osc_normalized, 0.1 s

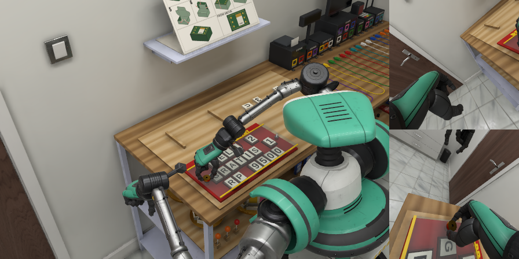R 455 139 893, 0 1 -100, 42 91 1, 11, tips 15 28 124, 15 64 125, 7 45 63, -10 42 56, -22 42 51. L 416 417 982, -1 0 -100, -100 0 1, 25, tips 15 -19 125, 15 -74 125, 6 -44 75, -10 -40 66, -22 -39 60. Base. Camera -317 776 1898, 62 -48 -62, -64 -77 -5

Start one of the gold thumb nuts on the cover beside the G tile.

[0.002, 0.001, 0.000, 0.001, 0.000, -0.042, 1.00, 0.000, 0.000, 0.000, 0.000, 0.000, 0.000, 0.000, 0.000, 0.000, 0.000, 0.000, 0.000, 0.000, 0.000, 0.000, 0.000, 0.000, 0.000, 0.000, 0.000, 0.000, 0.48, 0.000, 0.000, 0.000, 0.000, 0.000, 0.000, 0.000, 0.000, 0.000, 0.000, 0.000, 0.000, 0.000, 0.000, 0.000, 0.000, 0.000, 0.000]
